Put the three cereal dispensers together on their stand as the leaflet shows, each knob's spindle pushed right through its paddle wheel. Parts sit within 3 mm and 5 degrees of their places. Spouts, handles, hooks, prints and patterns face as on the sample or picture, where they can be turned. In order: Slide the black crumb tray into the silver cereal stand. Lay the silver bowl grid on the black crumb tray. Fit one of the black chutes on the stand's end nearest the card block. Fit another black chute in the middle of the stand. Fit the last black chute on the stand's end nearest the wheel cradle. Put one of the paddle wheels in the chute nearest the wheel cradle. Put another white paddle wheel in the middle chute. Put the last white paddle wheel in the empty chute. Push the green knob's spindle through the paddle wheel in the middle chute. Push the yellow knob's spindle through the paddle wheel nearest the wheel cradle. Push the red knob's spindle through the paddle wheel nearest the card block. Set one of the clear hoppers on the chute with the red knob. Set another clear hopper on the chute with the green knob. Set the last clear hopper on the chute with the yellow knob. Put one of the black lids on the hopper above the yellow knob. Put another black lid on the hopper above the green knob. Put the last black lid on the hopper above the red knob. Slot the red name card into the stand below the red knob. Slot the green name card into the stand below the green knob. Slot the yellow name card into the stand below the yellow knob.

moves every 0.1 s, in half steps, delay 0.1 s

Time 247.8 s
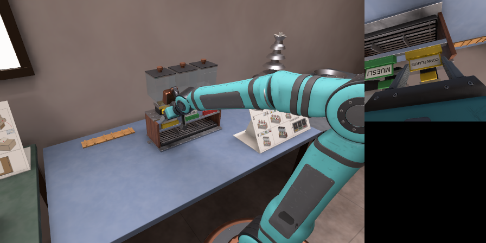C530 R484627476462570561415500447079

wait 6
R502498501
hold
hold
hold
hold
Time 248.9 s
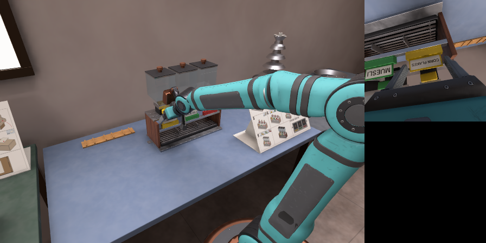C530 R485628476462570561415500447092

R505490492
R511478483
R521454471500502500500
R527428460
R530406455
R529398457
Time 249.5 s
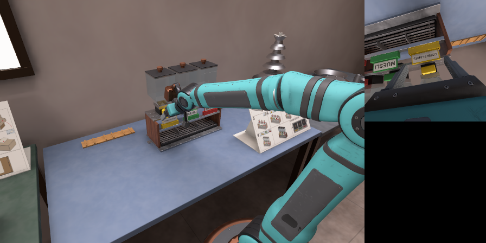C530 R488620471462570561415500448092

R522414464
R513438475500498500500
R507466485
hold
hold
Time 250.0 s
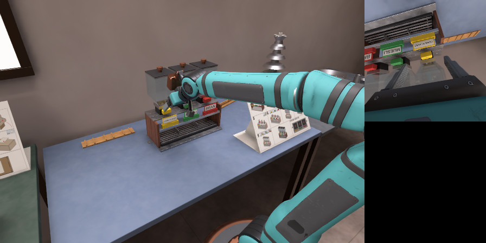C530 R491606465462570561415500447092

hold
hold
hold
hold
R501498498
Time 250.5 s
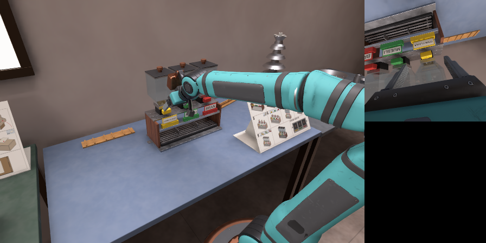C530 R491606465462570561415500447092

hold
hold
hold
hold
hold
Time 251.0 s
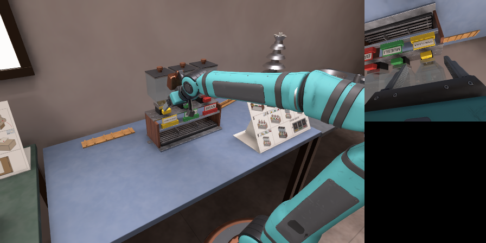C530 R491606465462570561415500447092

done
